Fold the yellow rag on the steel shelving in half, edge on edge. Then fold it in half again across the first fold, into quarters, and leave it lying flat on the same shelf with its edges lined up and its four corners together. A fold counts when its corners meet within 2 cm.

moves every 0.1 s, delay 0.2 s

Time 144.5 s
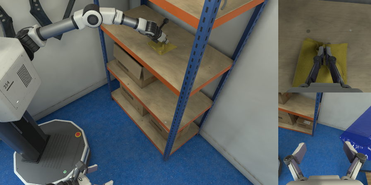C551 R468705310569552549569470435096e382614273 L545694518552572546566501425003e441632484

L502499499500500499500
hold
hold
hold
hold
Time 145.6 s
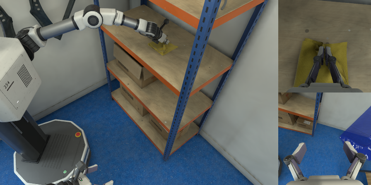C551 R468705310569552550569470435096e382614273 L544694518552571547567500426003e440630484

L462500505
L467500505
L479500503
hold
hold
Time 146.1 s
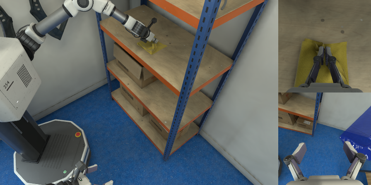C551 R468705310569552550569470435096e382614273 L526694520552571546566500425003e431613492

hold
hold
L499495500
L501492500499500500500
L505493499
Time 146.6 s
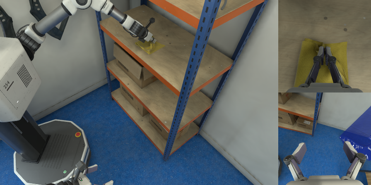C551 R468705310569552550569470435096e383614273 L524694520552572547567500426003e430612492

L509496499
L512499498
L513500498
L513500498500499499500
L511500498500498499500
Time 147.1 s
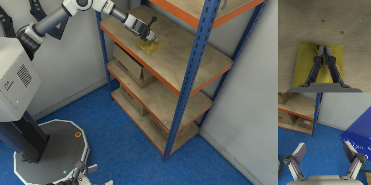C551 R468705310569552549569470434096e382614273 L528692519551572546567500426003e431613491

L507499498
hold
hold
hold
L499501500
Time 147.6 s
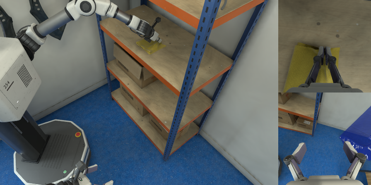C551 R468705310569552549569470435096e382614273 L533693518551572547568500427003e434618488

L500502499501500500510
L502502496501500500508
L504500494500500500526
L506499492
L507498492500500500540
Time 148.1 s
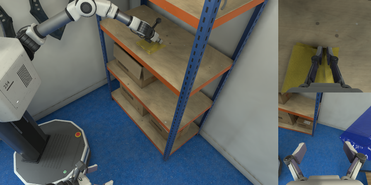C551 R468705310569552549569470435096e382614273 L534693517551572548568500427012e435619487

L505494493
L501490495500500499536
L495486497
L491486499
L492490500
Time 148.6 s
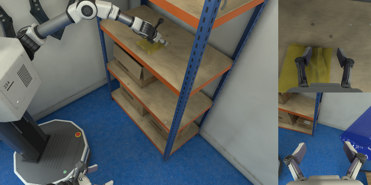C551 R468705310569552550569470435096e382614273 L537691514551572547568500427077e436620484

hold
hold
hold
hold
L493500513498497498479
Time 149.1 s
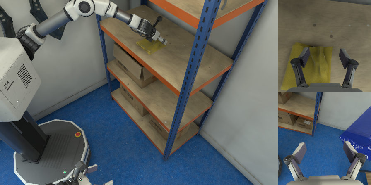C551 R468705310569552549569470434096e382614273 L535688514551572547568499427079e434616484

L489501525495493495474
L488505528494492495500
L491509522495494496500
L494514512497497497500
L497516504
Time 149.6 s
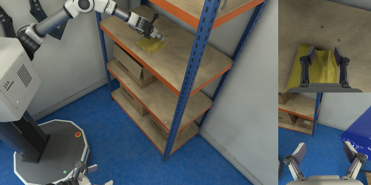C551 R468705310569552550569470435096e382614273 L531689522551572547574492433053e433615490

L498512500
L498506499501500501500
L497501500
L495499502500500500492
L494499503
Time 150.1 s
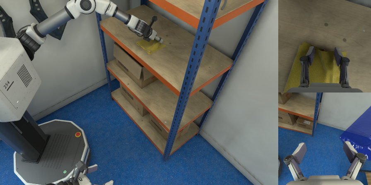C551 R468705310569552549569470435096e382614273 L531695524551572547575490434053e433618492

L494499504500500500490
L494500503502500502490
L494501503503499503500
L496500501502500503500
hold
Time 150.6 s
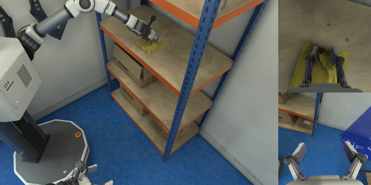C551 R468705310569552549569470435096e382614273 L529695525550572548575492434035e432617493

hold
L498500501500500500493
hold
L499500500
L499499500
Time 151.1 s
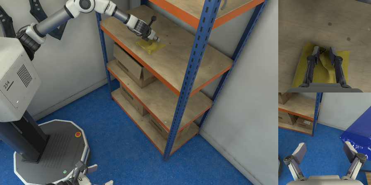C551 R468705310569552549569470435096e382614273 L528695525549572549575494434029e432617493

hold
hold
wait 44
L499499500500500499504
L499494501496500495500
L499488500493500491518
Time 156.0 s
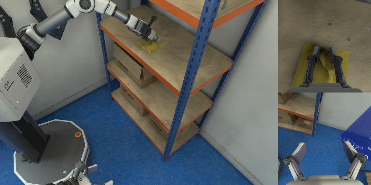C551 R468705310569552549569470435096e382614273 L528695525549572549575494434029e433617493

L500486495497501496500
L502487488503503504522
L504488483508505509500
L504489484509505509500
L502493490
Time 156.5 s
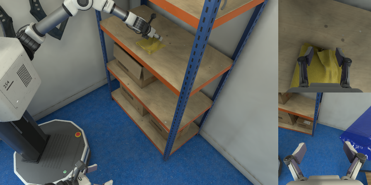C551 R468705310569552549569470435096e382614273 L529690522552572546573491432065e431614493

L500496496502501502500
hold
hold
hold
L503502502500493500467
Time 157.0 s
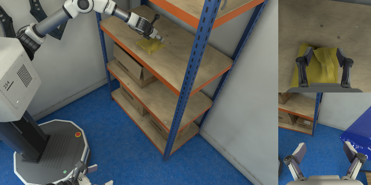C551 R468705310569552550569470435096e382614273 L531688519549572549571501429066e432614487

L506504504500486499460
L506507503500485499462
L503508502500488500500
L500511501500493500500
L499514500
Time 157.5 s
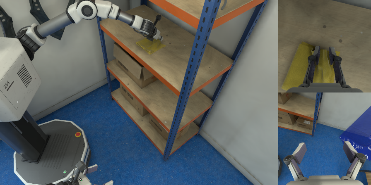C551 R468705310569552549569470434096e382614273 L533690520541572556581500441025e437620484

L498512501
L499506501
L498502501
hold
L498500500500500500488
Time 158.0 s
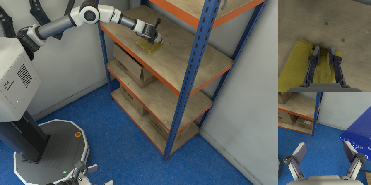C551 R468705310569552549569470434096e382614273 L533695520538572558583500445025e439626482

hold
hold
L498499501499500500497
hold
hold
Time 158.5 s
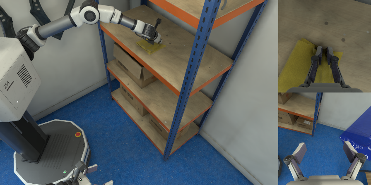C551 R468705310569552550569470435096e382614273 L533695520538572558583500445011e439626482

hold
L499500501500500499495
L498500501500500499495
hold
hold
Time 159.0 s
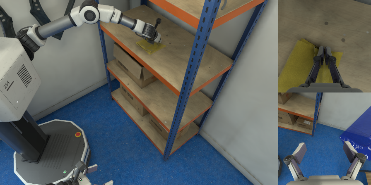C551 R468705310569552550569470435096e382614273 L533695520539572558583500445004e439625483

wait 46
L499499500
hold
L500495500
L501490499
L502486498
L503487497
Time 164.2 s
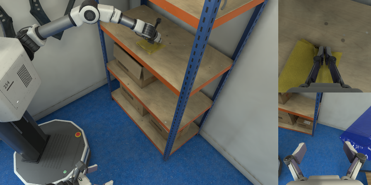C551 R468705310569552550569470435096e382614273 L534694520539572558583499445003e439625483

L503491497
L501496498
hold
hold
L493491506501503500500
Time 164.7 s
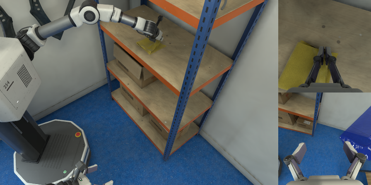C551 R468705310569552550569470434096e382614273 L535690518539572558583499445003e439625481

L487482511501507501500
L482477517500511500500
L481481518500513500500
L486489513500509500500
hold
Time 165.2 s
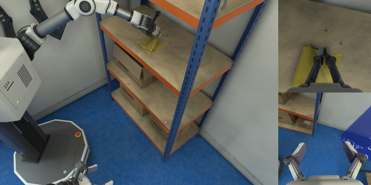C551 R468705310569552550569470435096e382614273 L531683523544572554577500436003e434617486

hold
hold
hold
hold
L490493509499505500500
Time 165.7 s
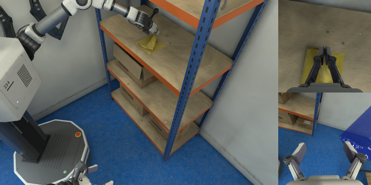C551 R468705310569552550569470434096e383614273 L529682525547572551573501432003e430612491

L483488517499509500500
L479487521499510500500
L481492519499509500500
L488497511
L495499504
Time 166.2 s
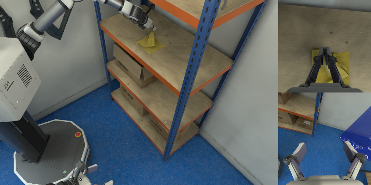C551 R468705310569552550569470435096e382614273 L523678531553572545565500424003e423607499

hold
hold
hold
hold
hold
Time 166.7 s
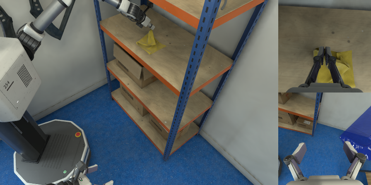C551 R468705310569552550569470435096e383614273 L521678533554572543563500422003e420605504

L498499500
hold
hold
L498510500501494500500
L497522499501487499500
L499526495501483500500
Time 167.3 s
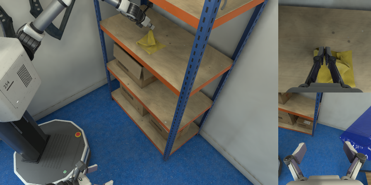C551 R468705310569552549569470435096e383614273 L521678533553572544564500423003e420605504

L502522490500482500500
L504516486500482500500
L503511485500483500500
L499508490501483500500
L494508497500484500500
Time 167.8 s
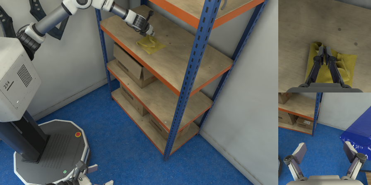C551 R468705310569552549569470435096e383614273 L522689529539572558583500444003e429612494

L489507503500489499500
L486506507
L485504508500499500500
L486503507
L492502503
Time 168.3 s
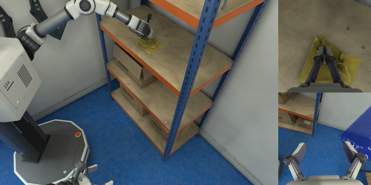C551 R468705310569552550569470435096e382614273 L519693528528571564592500461003e434617488

L499500500500500500508
L504498498
L506497497500500500520
L507493497
L508488495500501500529
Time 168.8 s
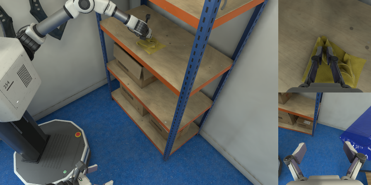C551 R468705310569552549569470435096e382614273 L517693529527572564592500461015e433616490

L509484488500507500500
L511482481500513500531
L510484482500517500500
L509489489500517500500
L505495496500511500500
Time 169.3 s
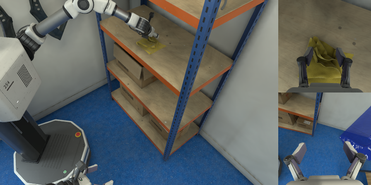C551 R468705310569552549569470435096e382614273 L523687523534572561587501450070e433614487

hold
hold
hold
L498499500
L500500500500504499489
L503502499499512499500
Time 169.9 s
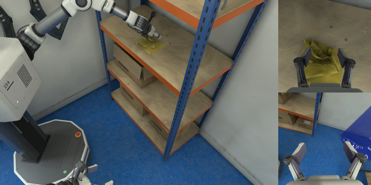C551 R468705310569552549569470435096e382614273 L525685521542572556580501440072e431611488

L505504499499517500478
L506504500500519500500
L507504499500520500487
L507504499499521500500
L506505498499521500492
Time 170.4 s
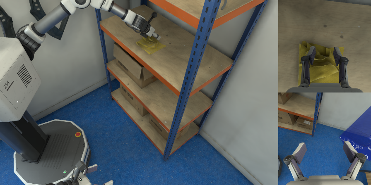C551 R468705310569552550569470435096e382614273 L527686521552572546566500425050e429610492

L504506499499520499500
L503506499500518499500
L501505499500515499500
L500509499500511500500
L498515500
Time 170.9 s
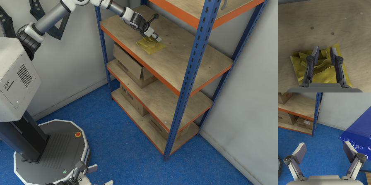C551 R468705310569552550569470435096e382614273 L531689520565572526538500407031e426612500

L497518502499502500500
L497513503
L497507502499500499500
L497502501
L498502500499497500500
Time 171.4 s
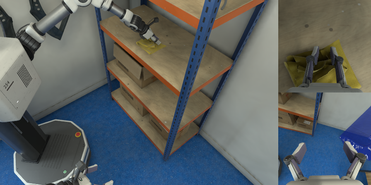C551 R468705310569552549569470435096e382614273 L531696521567572519528499404031e427615504

L499502499500493501500
L500502498500490501500
L501502498500488500500
L502502497500487500507
L503503497500486500500
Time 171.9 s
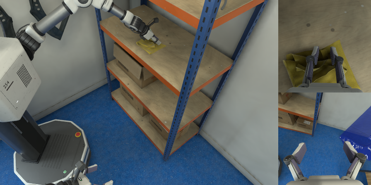C551 R468705310569552549569470435096e383614273 L531696521565572524535499406032e428616501

L503503496499488500515
L503503496499491500500
L503503496499494500510
L503504497
L502503498500499500509
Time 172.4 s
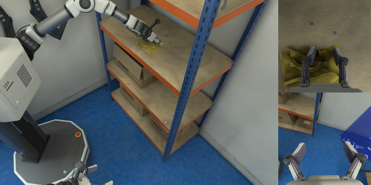C551 R468705310569552549569470434096e383614273 L533696519560572536552499415049e432618494

hold
hold
L498502500499500500500
L498496500
L498487500
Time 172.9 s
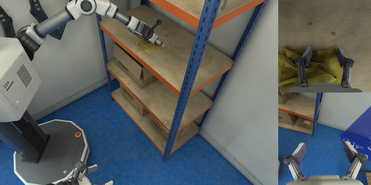C551 R468705310569552550569470434096e383614273 L535697518559572538554500416067e434619492

L493475500500498500513
L483464500500494500500
L480467500500493500500
L486481500
hold
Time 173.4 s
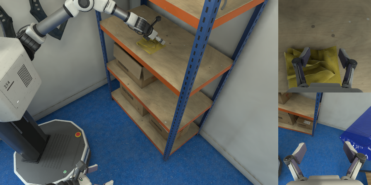C551 R468705310569552550569470435096e382614273 L533689518557572539557499418080e431613492

hold
L500500501
hold
hold
hold
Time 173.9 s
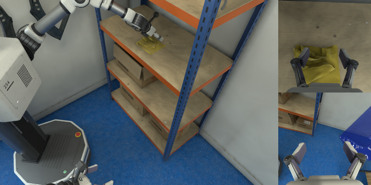C551 R468705310569552549569470435096e383614273 L530684518556572541560499420080e428609492

hold
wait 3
L499500500
hold
hold
hold
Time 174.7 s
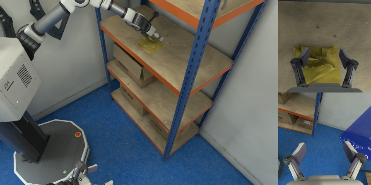C551 R468705310569552550569470435096e382614273 L530684518556572541560499420080e428609492

L505507504500498500476
L511515507500496500470
L512519507501495500500
L508516505
L503515502500498500500
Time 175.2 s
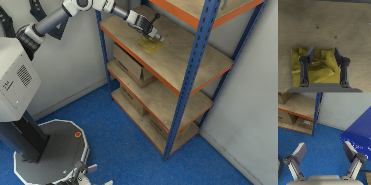C551 R468705310569552549569470434096e382614273 L533688519554572543563500422050e431613491

L499516501
L498514500500500499500
L499510500
hold
L498502500
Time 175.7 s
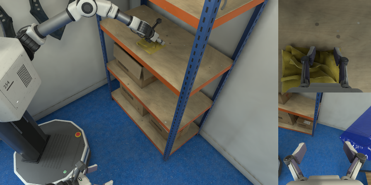C551 R468705310569552549569470435096e382614273 L535696520553572545565500424050e435620490

L499502499499501500500
L500503498499502500507
L501503497499503500500
L502503497500503500511
L501503498
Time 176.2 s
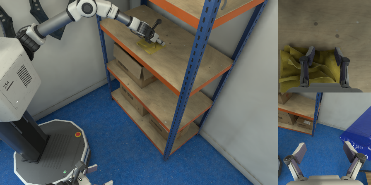C551 R468705310569552550569470435096e383614273 L535696520554572544563499422057e435621490

L500500500
L498491500
L497479502500500501510
L488467506500499501500
L478463512500498500516
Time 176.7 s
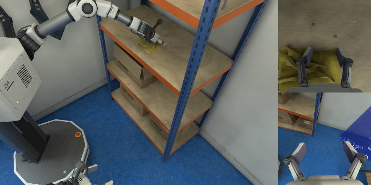C551 R468705310569552549569470435096e383614273 L536695519555572543561500421068e435621489

L468469518500495500500
L466478521500494500500
L477489514500495500500
hold
L498500501
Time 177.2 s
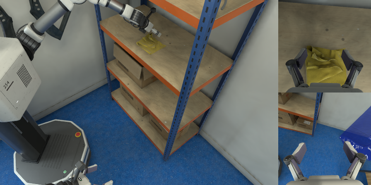C551 R468705310569552550569470435096e382614273 L524681526552572546566500425090e425608496

hold
hold
hold
hold
L498499501
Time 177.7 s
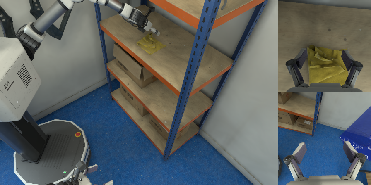C551 R468705310569552550569470435096e383614273 L523681526552572547567500426090e424606497

hold
L498499501
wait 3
L497500502500493500488
L496501505499486500476
L496501506499482500500
L496500506499481501479
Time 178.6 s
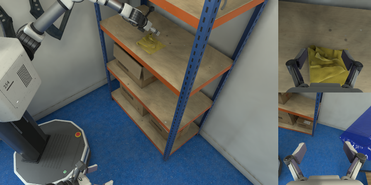C551 R468705310569552549569470435096e382614273 L523680527550572548569500428090e424606497

L495501505499482501500
L495501505499482500486
L495502505500482500500
L495502505500481501495
L496503504499482501500
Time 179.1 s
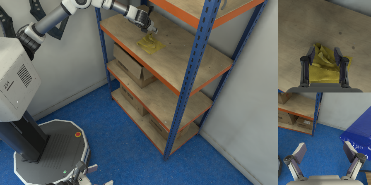C551 R468705310569552549569470435096e382614273 L521681530533573560588499453045e430612491

L496503503499483500500
L496504503500485500500
L497503502500488500500
L497502500500493500500
L498500500500497500500
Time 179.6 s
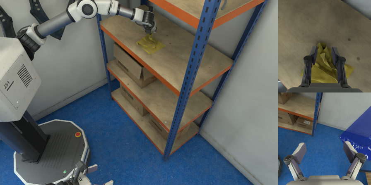C551 R468705310569552549569470435096e382614273 L520683531513574566598500481040e437622487

hold
hold
hold
hold
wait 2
L499499500
